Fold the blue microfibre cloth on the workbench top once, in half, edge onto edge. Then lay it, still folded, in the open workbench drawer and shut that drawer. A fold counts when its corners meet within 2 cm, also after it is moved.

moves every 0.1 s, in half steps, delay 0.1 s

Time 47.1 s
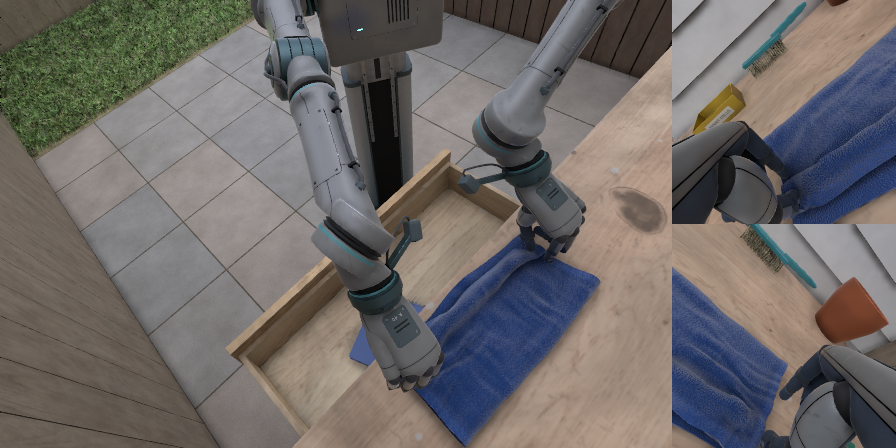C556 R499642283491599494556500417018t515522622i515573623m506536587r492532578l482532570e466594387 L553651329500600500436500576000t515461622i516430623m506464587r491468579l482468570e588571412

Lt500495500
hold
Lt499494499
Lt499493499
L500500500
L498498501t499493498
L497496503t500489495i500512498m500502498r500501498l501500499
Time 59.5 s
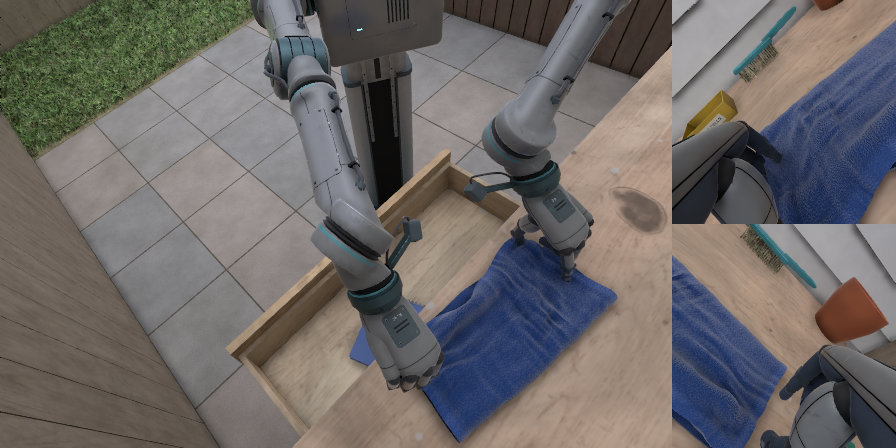C556 R499642283491599494556500417018t515522622i515573623m506536587r492532578l482532570e466594387 L554653325500600500440500580046t514497622i515407621m507464587r491469578l482468571e588572412

L504504499500494500500i501504500
Lt501499500i501506501
Li500507501
Lt501498500i500509501
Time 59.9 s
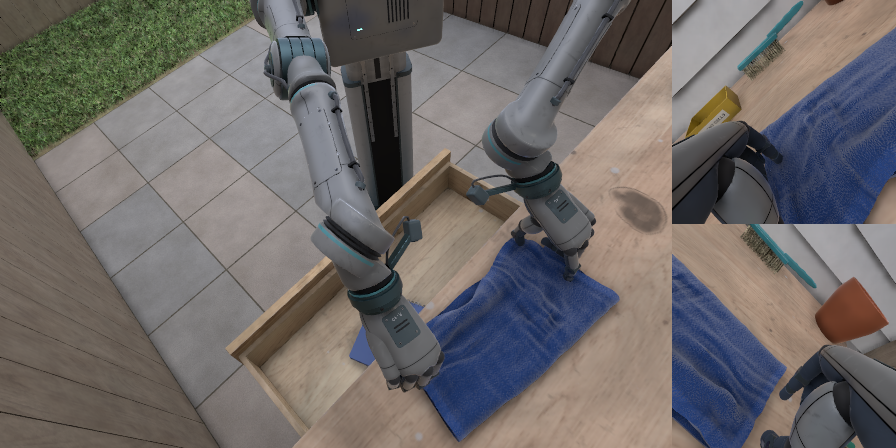C556 R499642283491599494556500417018t515522622i515573623m506536587r492532578l482532570e466594387 L555653325500600500437500578046t515498622i516411621m507464587r491469578l482468571e587572411

L500502500t501498500i500509501
Re504492500 Lt500497501i500509501
Li500508501
hold
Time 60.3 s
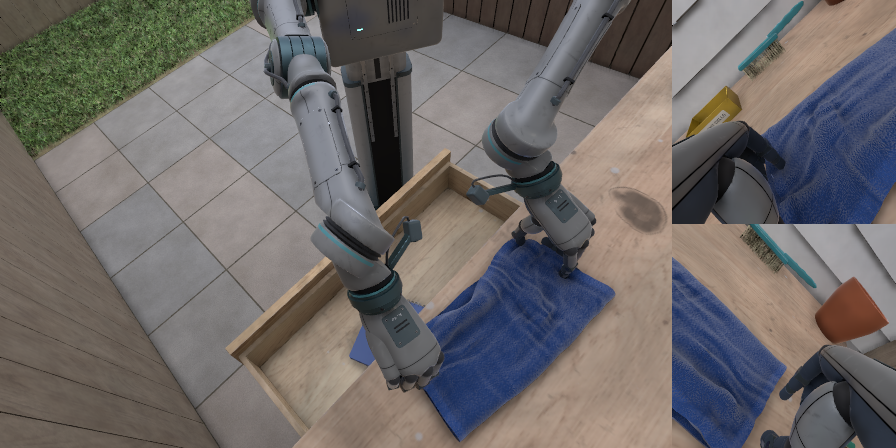C556 R499643283491599494556500417018t515522622i515573623m506536587r492532578l482532570e466593387 L555652325500600500437500578040t515497622i516419623m507464587r491469578l482468571e587572411

Lt500497500i500505500
hold
Li500502500
Li501500500
Li500499500
hold
Lt500500499i500498500
hold
Li500497500
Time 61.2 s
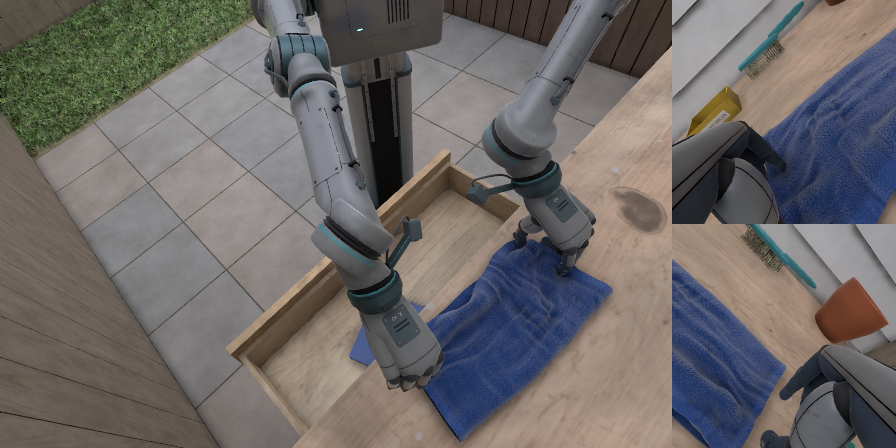C556 R499642283491599494556500417018t515522622i515573623m506536587r492532578l482532570e466593387 L555652325500600500437500578036t515494622i516422623m507464587r491469578l482468571e587572411

Lt500501500
Li500497500
Li500497499
Li500496499
hold
Lt500501500
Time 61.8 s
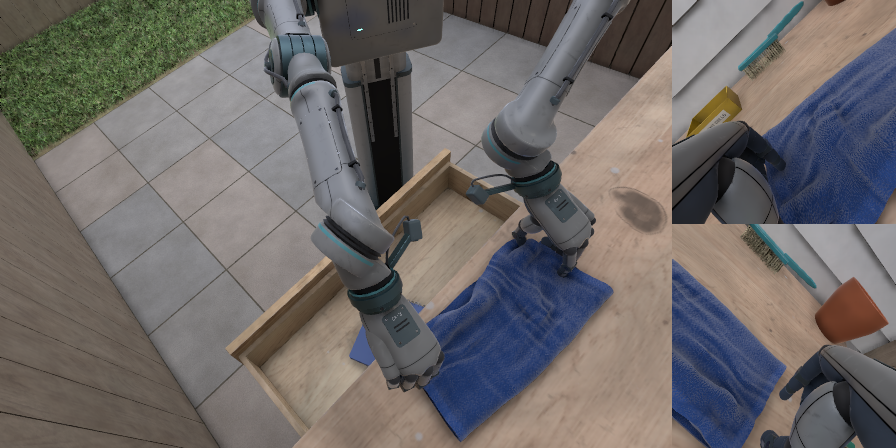C556 R499642283491599494556500417018t515522622i515573623m506536587r492532578l482532570e466593387 L555652325500600500437500578038t515495621i516419622m507464587r491469578l482468571e587572411

Li501499501
Li501501501
Li501502501
Lt501501501
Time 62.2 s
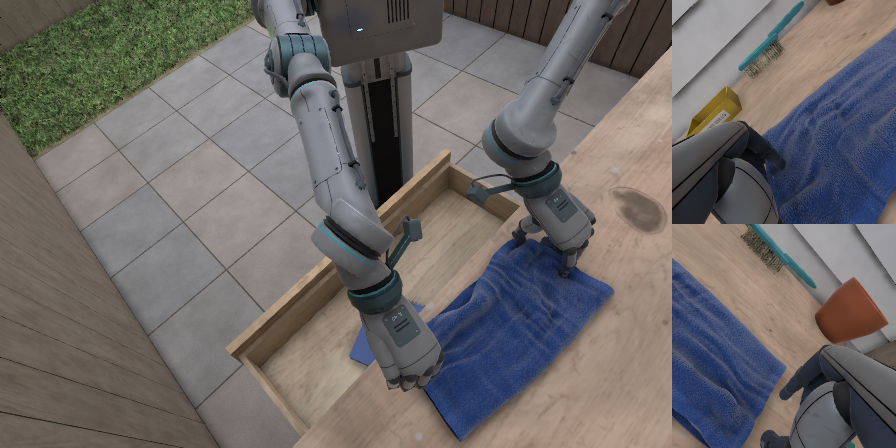C556 R499642283491599494556500417018t515522622i515573623m506536587r492532578l482532570e466593387 L555652325500600500437500578039t515495621i516418623m507464587r491469578l482468571e587572411

Li500501500
Lt502500501
Lt502500500i500500499
Li500499500
Lt502500500i500499500
hold
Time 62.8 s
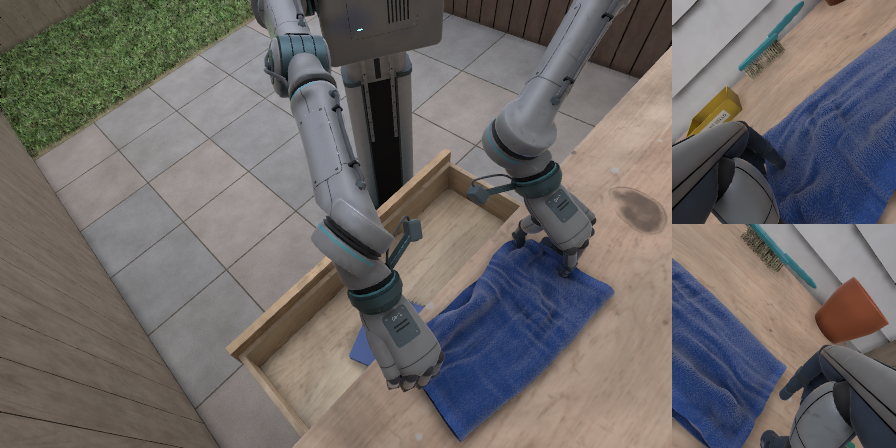C556 R499642283491599494556500417018t515522622i515573623m506536587r492532578l482532570e466593387 L555652325500600500437500578039t516496622i516418623m507464587r491469578l482468571e587572411

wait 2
L500494500
L500484500t500492500i500512501
L500478500t498486499i499509500
L499478503i499506500
